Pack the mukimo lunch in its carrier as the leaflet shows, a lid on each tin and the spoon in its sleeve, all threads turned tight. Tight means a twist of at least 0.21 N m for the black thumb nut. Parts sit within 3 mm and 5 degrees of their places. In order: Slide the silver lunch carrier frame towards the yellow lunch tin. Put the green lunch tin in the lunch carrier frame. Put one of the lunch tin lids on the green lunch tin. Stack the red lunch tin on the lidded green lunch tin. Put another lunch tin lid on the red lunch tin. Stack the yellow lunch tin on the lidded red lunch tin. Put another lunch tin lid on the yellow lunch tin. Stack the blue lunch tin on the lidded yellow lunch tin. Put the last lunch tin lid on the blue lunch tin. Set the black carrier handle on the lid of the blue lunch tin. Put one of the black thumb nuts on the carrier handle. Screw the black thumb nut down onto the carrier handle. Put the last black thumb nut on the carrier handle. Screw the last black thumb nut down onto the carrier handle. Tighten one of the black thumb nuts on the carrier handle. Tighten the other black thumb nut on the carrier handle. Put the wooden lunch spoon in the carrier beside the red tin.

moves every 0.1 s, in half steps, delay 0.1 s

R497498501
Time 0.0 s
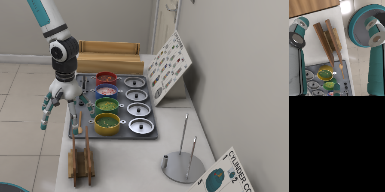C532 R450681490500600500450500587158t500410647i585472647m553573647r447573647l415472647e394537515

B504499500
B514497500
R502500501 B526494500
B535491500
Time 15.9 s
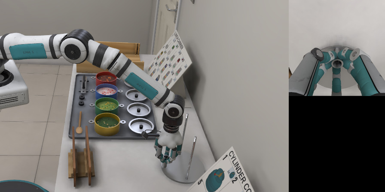C532 R544739509500600500574500567013t500486646i515496646m509512646r491511646l488496646e453632526

Rr515483485
Ri475506483
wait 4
R497492501
hold
Rt500519488i474506482m485479482r516482483l523508483
Rt500521487i471507479m483476479r518479481l526509480
Rt500523485i468508476m481474476r520477478l529509477
R496492500t500524483i467508474m480473474r521476476l530510475
R485492494501496498500
R471492486500494500500
R459492479500494500500
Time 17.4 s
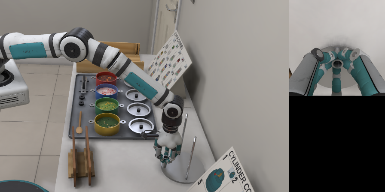C532 R543738509501600500573499568012t500487646i514497646m509512646r491511646l488497646e453631526

R456492479500496500500
R455492481500496500500
R456494484t500523484r521475475l530508475
R455494486499498502500
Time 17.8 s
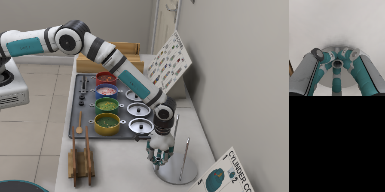C532 R535738505501600500571499570012t500487646i514496646m509512646r491511646l488497646e450623524

R455492490
R453492494
R453494498500502500500
R453494501500504500500
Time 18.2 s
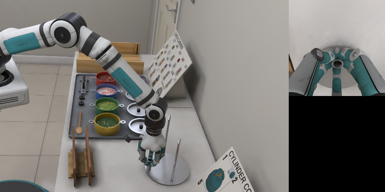C532 R527738503501600500571500571012t500487646i514496646m509512646r491511646l488497646e446616523

R453494505499506502500
R455494511499508502500
R458492517500510500500
R459494523500516500500
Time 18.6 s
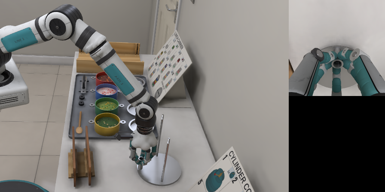C532 R518739504501600500574500567012t500487646i514497646m509512646r491511646l488496646e443610523

R463494527500520500500i467507474r522476475l530509476
R469494533501524503500
R475494536501526503500
R480494539500526500500
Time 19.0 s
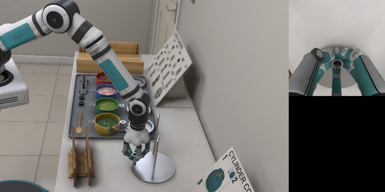C532 R512739510500600500584500554012t500487646i514497646m509512646r491511646l488496646e440605526

R485494542500528500500
R490494545500530500500
R496494544500530500500i467506474r523477475
R501494542502530501500
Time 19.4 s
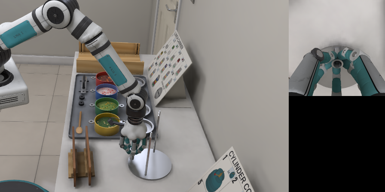C532 R510739518501600499594500535012t500487646i514496646m509512646r491511646l488496646e439603530

R505494542502532501500
R510494543500532500500
R514494543500530500500
R516494540501528498500
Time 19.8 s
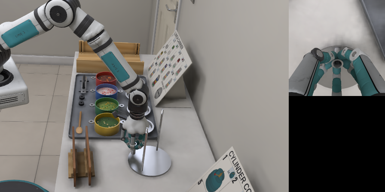C532 R512739527500600500599500513012t500487646i514496646m509512646r492511646l488496646e440603534

R518494533501526498500
R512494523500520500500
R508494514500512500500
R505494507
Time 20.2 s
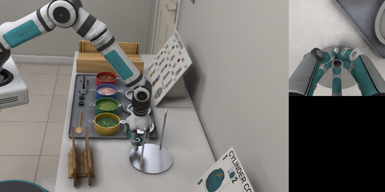C532 R514739532499600500600501496012t500487646i514496646m509512646r492511646l488496646e441605537

hold
hold
R501492503t500518489i474506482m484479482r517481483l523507484
R501492503499502497500t500506497i490502495m494492495r507493495l509503495
Rt500499500i500499500m501500500r500501500l499500500
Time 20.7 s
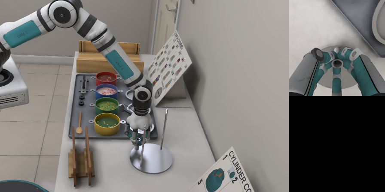C532 R515738533500600500600500494013t500486646i514496646m509512646r492511646l487496646e442605538

R500492500500500500500
R500492500500498500500t500500499i500500499m500500499r500501499l500500499
R498492499t500500499i500500499m500501499l500500499
R497478501t500499499i502500499m501503500r498502500l499500499
